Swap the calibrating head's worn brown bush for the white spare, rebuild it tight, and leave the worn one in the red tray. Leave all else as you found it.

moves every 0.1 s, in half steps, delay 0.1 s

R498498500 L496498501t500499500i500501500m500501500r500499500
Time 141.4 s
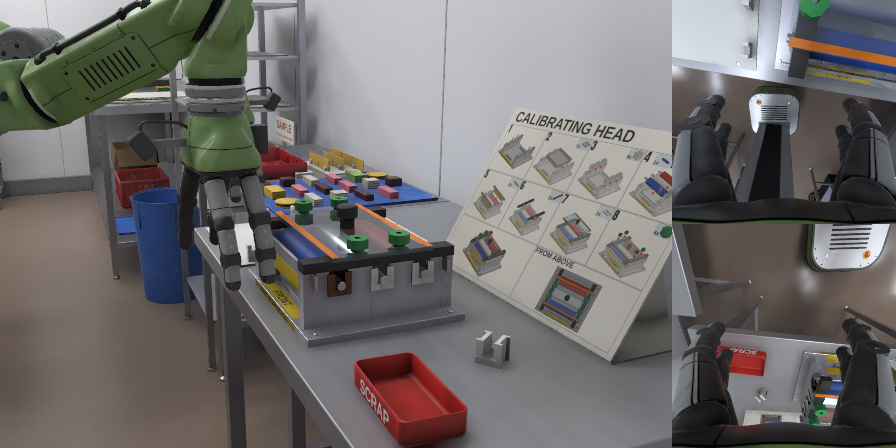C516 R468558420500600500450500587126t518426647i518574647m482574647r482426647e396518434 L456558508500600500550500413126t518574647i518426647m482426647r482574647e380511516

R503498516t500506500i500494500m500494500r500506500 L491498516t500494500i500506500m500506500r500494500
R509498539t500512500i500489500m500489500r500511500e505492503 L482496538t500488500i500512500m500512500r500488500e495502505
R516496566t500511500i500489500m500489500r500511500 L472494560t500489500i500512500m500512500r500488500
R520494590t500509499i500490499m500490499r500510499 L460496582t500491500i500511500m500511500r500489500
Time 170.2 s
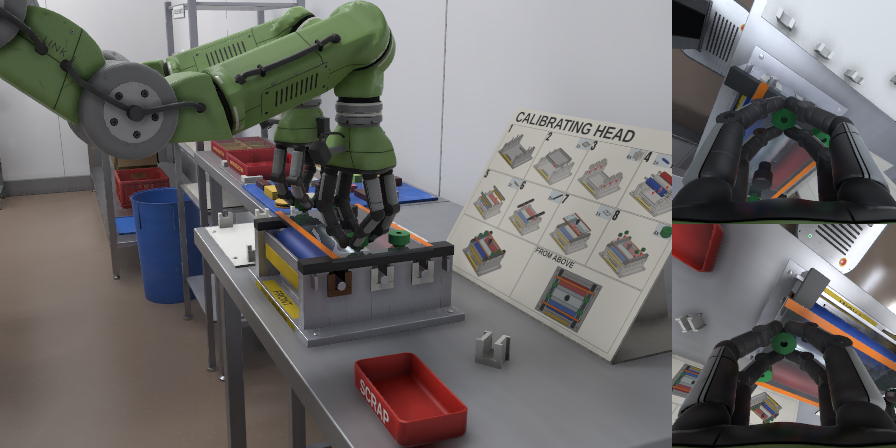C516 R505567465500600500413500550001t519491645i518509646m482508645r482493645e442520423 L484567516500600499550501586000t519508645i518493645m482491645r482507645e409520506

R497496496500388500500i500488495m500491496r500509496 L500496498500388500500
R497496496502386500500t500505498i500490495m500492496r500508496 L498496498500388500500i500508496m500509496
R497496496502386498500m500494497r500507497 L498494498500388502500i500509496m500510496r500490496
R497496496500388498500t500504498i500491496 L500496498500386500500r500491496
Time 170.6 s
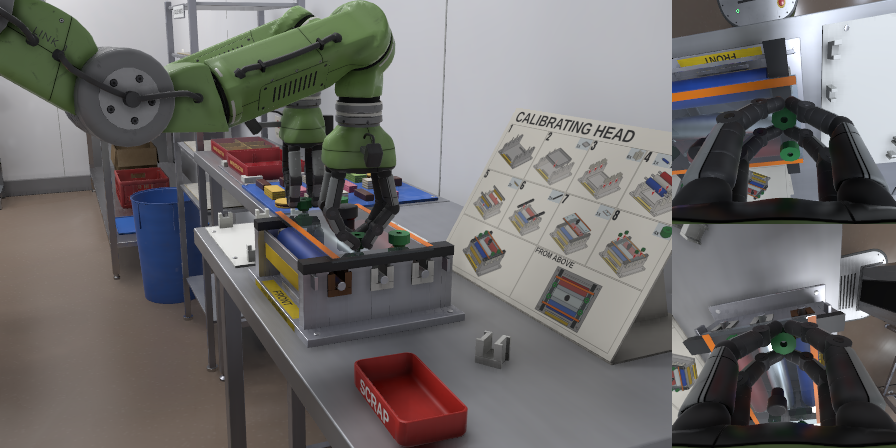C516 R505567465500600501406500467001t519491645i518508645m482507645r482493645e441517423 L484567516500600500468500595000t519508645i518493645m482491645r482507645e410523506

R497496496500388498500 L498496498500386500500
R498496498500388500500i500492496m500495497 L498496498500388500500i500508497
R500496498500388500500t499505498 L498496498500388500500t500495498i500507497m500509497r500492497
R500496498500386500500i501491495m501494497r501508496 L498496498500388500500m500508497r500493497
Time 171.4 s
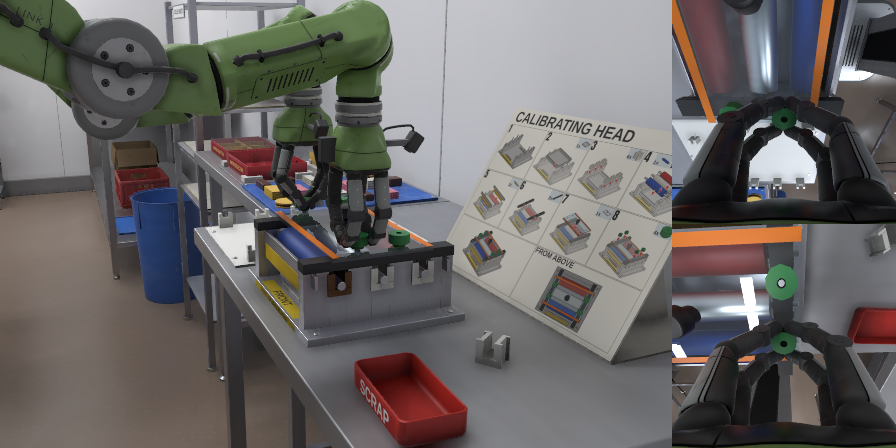C516 R505567465500600500547500411001t519491645i518508645m482507645r482493644e441510422 L484566516499600500411499454000t519508645i518493645m482491646r482508645e412528506

R498496498500412500500t499503499i500494498m500496499r500505498 L498496498500414500500t500500499i500501499m500503499r500498499
R498494498500458500500t500499500i500500501m500500501r500500501 L498496498500458500500t500507501i500494501m500495500r500506501
R498496498500512500500t500499500i500501500m500501500r500499500 L497496496500514500500t500514501i500485501m500487500r500515501
R498496498500566500500t500498499i500501499m500501499r500499499 L497498496500568500500t500516501i500482501m500484501r500517501
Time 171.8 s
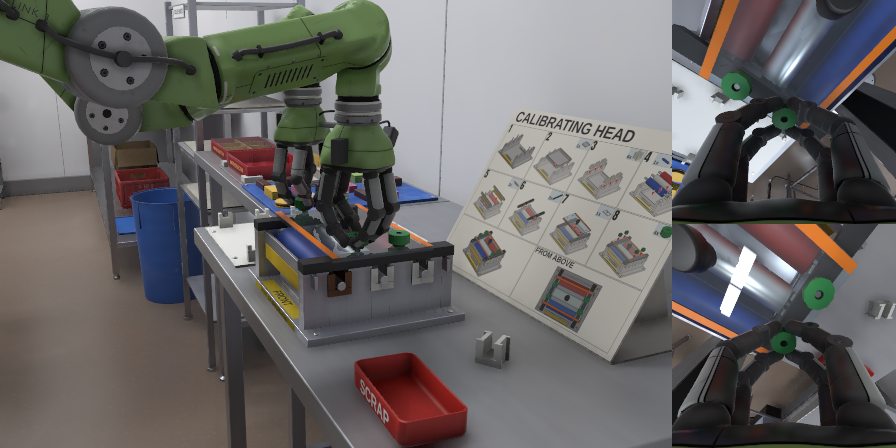C516 R505566465500600500583500444003t519490646i518510646m482508646r482492645e440507422 L484566516499600499443499418006t519512646i518490646m482488646r482511646e412530507

R498498498500596500500t500498500i500502499m500502499r500498499 L498500498500600500500m500487501r500514501
R498498498500604500500t500498500i500503500m500502500r500497500 L498500500500608500500r500507500
R498498498500604500500t500491500i500511500m500510500r500488501 L498500500500608500500m500498500
R498498500500604500500t499485500i500518501m500515501r500481502 L498498500500608498500
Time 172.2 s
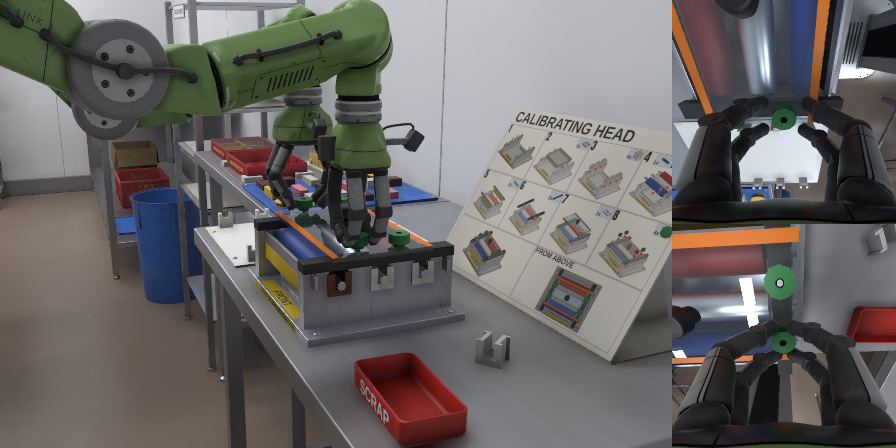C516 R505566465500600500526500404009t519486646i518512645m482511645r482490644e441510422 L484566516499600500403499477036t519526646i518474647m482474647r482526647e412528506

R498498500500604500500i500515501r500480502 L498498498498606500500
R496500499500604500500t500494501i500507501r500491501 L498500498500606500500
R498500498500604500500r500499500 L498498500500608498500
R498500500500604500500t500501500 L498498500500608500500e496480501
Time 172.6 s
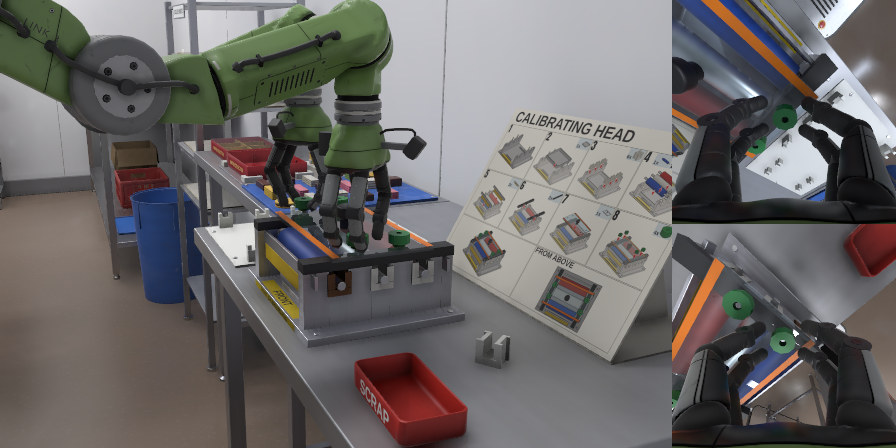C516 R505566465500600500450500414038t518473646i518527646m482525646r482472646e441514422 L484566516500600500417500555036t519526646i518474647m482474647r482526646e411525506

R498498500500604500500t500501500r500502500 L498498500500608500500
R498498500500604500500 L498500498500608500500
R498500498500604500500 L498500498500606500500
R500498498500604500500e505506503 L498498498500606500500
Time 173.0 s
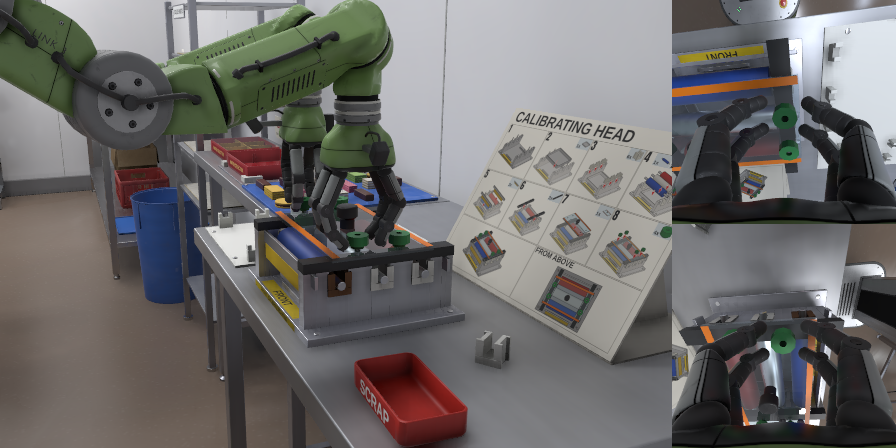C516 R505566465500600501403500476036t518474647i518526647m482525646r482474646e441518423 L484566516499600500484500599036t519526646i518474647m482474647r482526646e410521506

R498498500500604502500 L496498503500608500500
R498498500500604502500 L491498506500608500500
R496498499500604500500 L490498510498606498500
R489500494500604500500 L494498513498606498500
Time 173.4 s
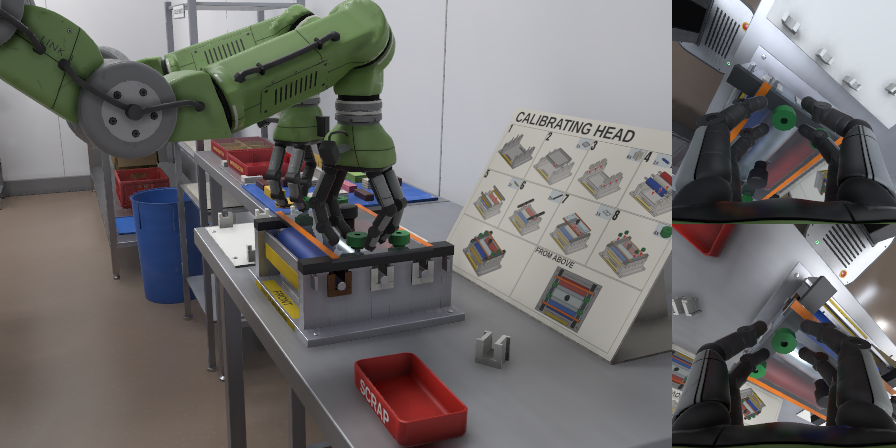C516 R505566465500600501415500553036t518474647i518526647m482525646r482474646e442520423 L483566517499600500562500579036t519526646i518474647m482474647r482526646e409518506

R487500494500604500500 L498498514500608500500
R486500498500604500500 L505498515502608500500
R485498505498604502500 L506500511500582500500
R486498511500604502500 L503500504500540500500
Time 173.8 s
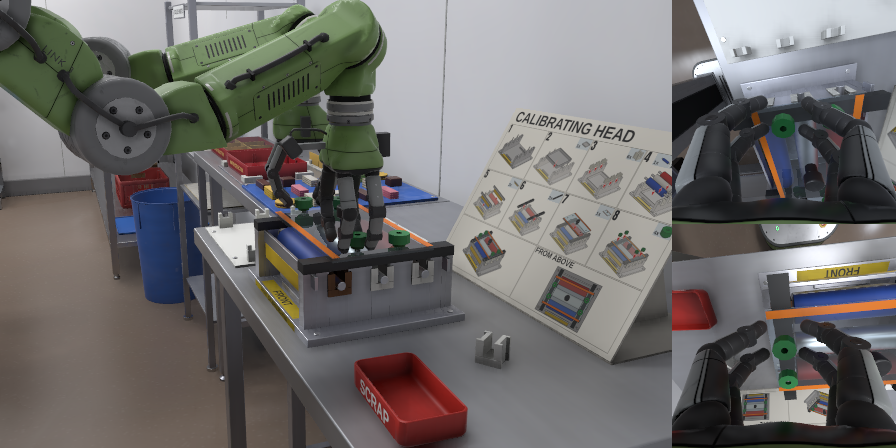C516 R502566465500600500478500598036t518474647i518526647m482525646r482474646e440524422 L484566520499600500599501511036t519526646i518474647m482474647r482526646e409515507

R488498510500578500500t500505500i500495500m500496500r500505500 L498498502t500496500i500505500m500505500r500495500
R492500503500536500500
Rt500505500i500495500m500496500 Lt500496500i500505500m500505500
R498498498t500501500i500499500m500499500r500501500 L498498498500498500500t500496500i500504500m500504500r500496500
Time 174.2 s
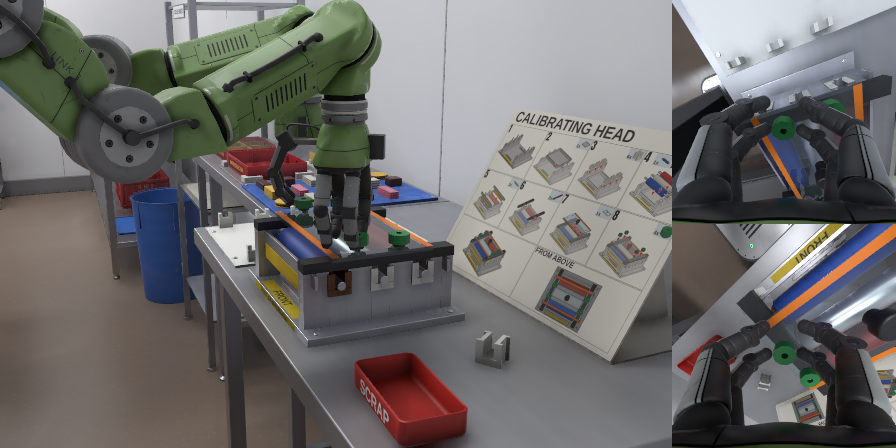C516 R501566466500600500524500597028t518478647i518522647m482522646r482478646e440526423 L484566521499600500600501501029t519523646i518478647m482478647r482523646e409514507

Rt500504499i500494499m500495499r500505499 Li500504499m500505499r500496499
Rt500507498i500489497m500489497r500511497 Lt500494498i500509497m500510497r500490497
Rt500511496i500484494m500483494r500516494 Lt500491497i500514495m500516494r500485495
Lt500492497i500513495m500516494r500484494
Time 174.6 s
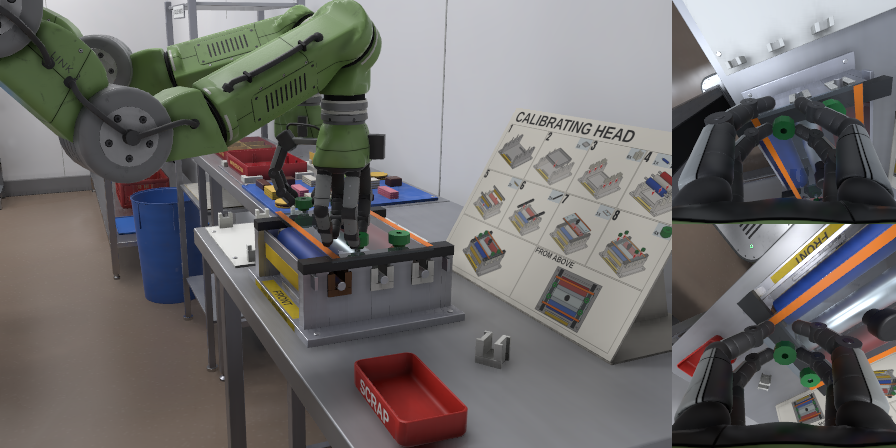C516 R501566466500600500524500597014t518484645i518514645m482521646r482481646e440526423 L484566521499600500600501502017t519517645i518485645m482480646r482520646e409514507

Rt500495502i500507503m500498501r500500501 Li500508497r500485495
R498502498 L500502498t500507503i500489505m500500501r500499501
hold
Rm500497500 Li500489504m500501500
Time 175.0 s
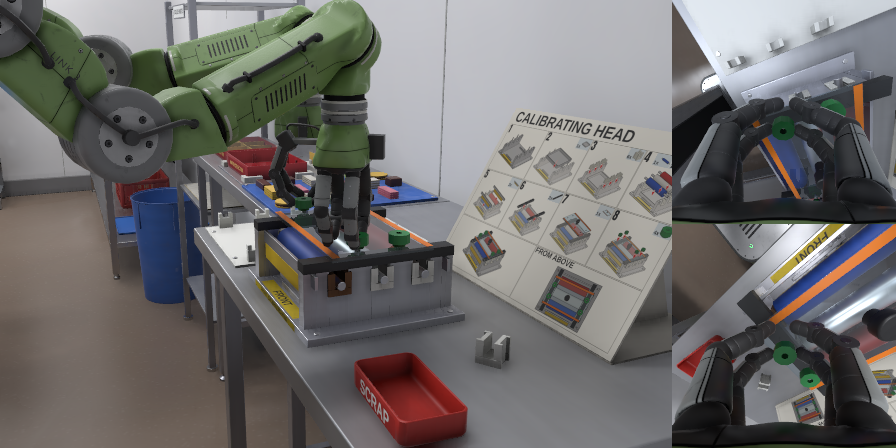C516 R500566466500600500524500597017t518483646i518516646m482521647r482480647e440526423 L484566520499600500600501502011t519515645i518488644m482479647r482520646e409514507

R500502498m500496499
Ri500501500r500502500 Lm500503499
R500500498500496500500m500496499 L498500500500494498500
R499500492500460500500m500496499 L491500497500458500500m500504499r500498499
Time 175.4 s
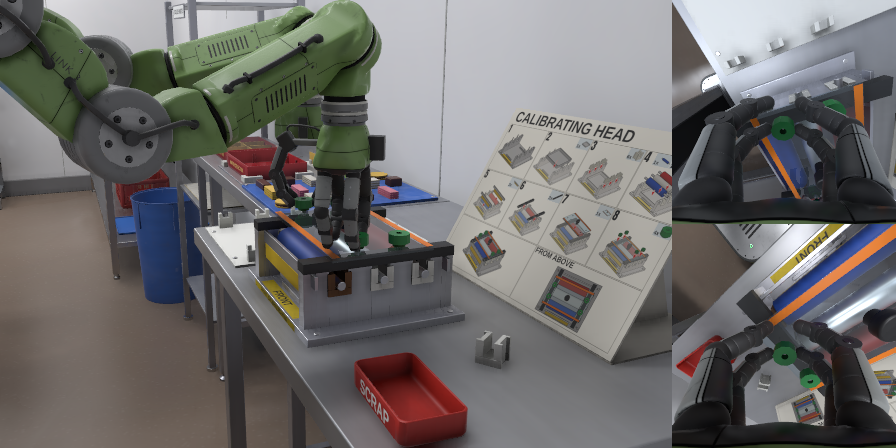C516 R501567466500600500523500597021t518481646i518519647m482521647r482480647e440526423 L484566520499600500600501502022t519519647i518481647m482479647r482520647e409514507

R497500484500420500500m500495499r500503499 L485500497500418500500
R499500484500400500500 L484500493502398500500m500505499r500497499
R503500483500396500500 L486498488502392500500e489510496
R505500485500396500500m500494498r500503499 L487498486500392502500m500505499
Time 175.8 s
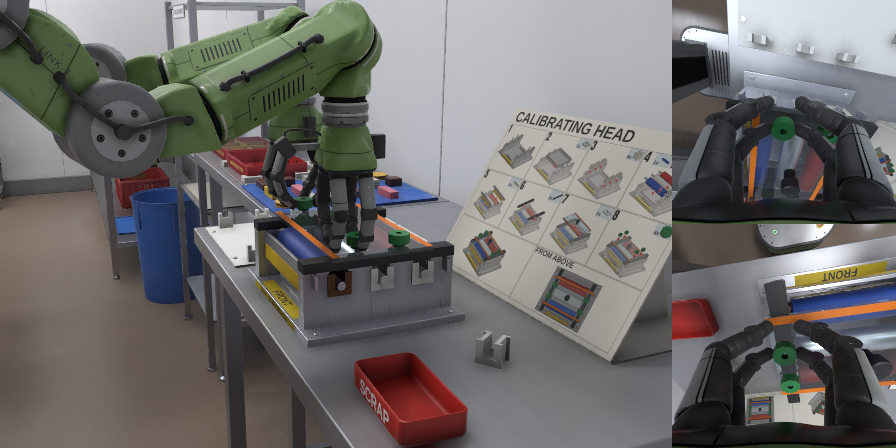C516 R501567464500600500464500593021t518481646i518519647m482520647r482479647e439525422 L482566520500600500580500560022t519519647i518481647m482479647r482520647e407517507

R508498486500396500500r500504499 L489500486500392502500r500496499
R510498488500396500500m500494498 L493500485500392500500m500505499
R512500490500396498500r500505499 L497500482500392500500r500495499
R513498494500396498500 L499498482500392500500
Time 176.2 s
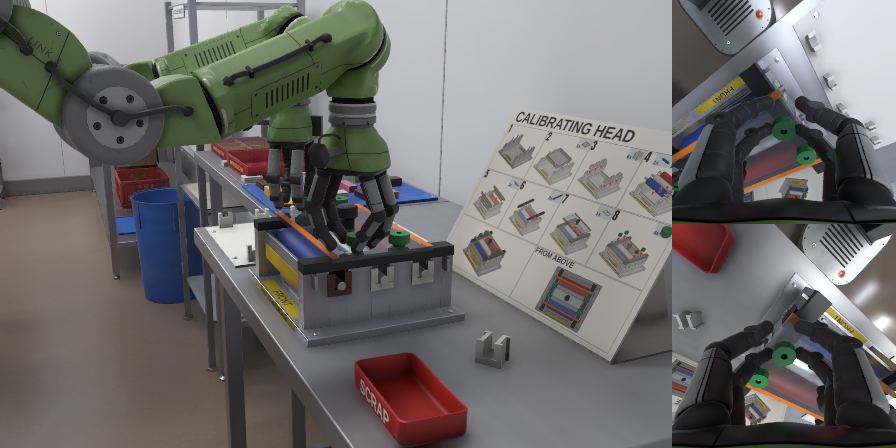C516 R503567461499600501408499540021t518481646i518519647m482520647r482479647e439521421 L480566516500600500510500599022t519519647i518481647m482480647r482521647e405520506

R514498498500396498500m500494498 L503498483500392500500m500506499
R514498500500396500500r500506498e509476505 L505500485500392500500r500494498
R515498503500396500500r500507498 L508500486500394500500
R513498506500396498500 L510500488500392500500m500506498r500493498
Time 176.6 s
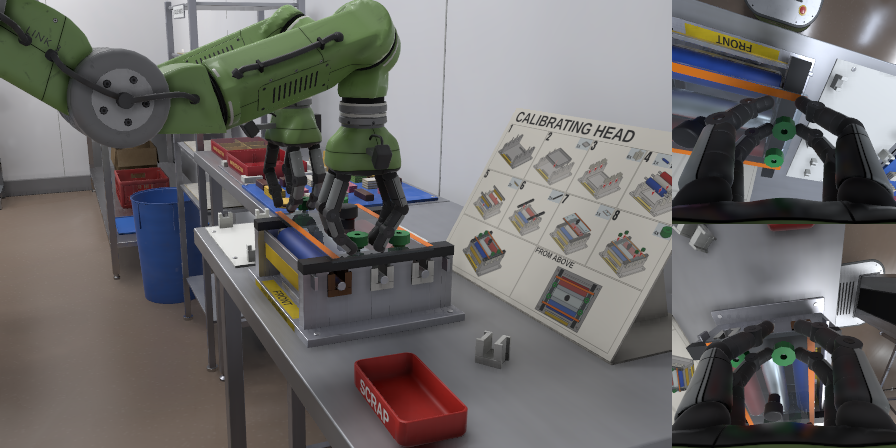C516 R507567461499600500407499462021t518481646i518519647m482519647r482479647e441517422 L481566513500600500434500575022t519519647i518481647m482480647r482521647e407524505

R510498508502396498500 L512498490500392502500
R508498511502396500500r500508498 L513498494500394500500
R506498513500396500500 L514500498500394500500
R502498514500396498500m500494499r500508497 L514498502500392500500r500492498
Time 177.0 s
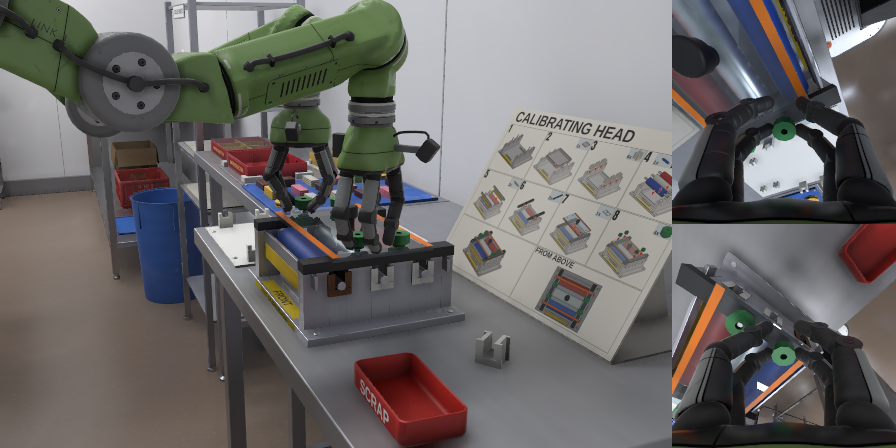C516 R509567463499600500462500407021t518481646i518519647m482519646r482479647e443513423 L484566512499600500400499503022t519519647i518481647m482481647r482521647e411527505

R498498514502396498500r500509497 L513498504500392500500
R495498515502396500500 L511498506500392498500
R492498514500396500500m500493498r500509497 L510498508500398500500r500492497
R490498512500396500500 L505498505500434500500r500492497
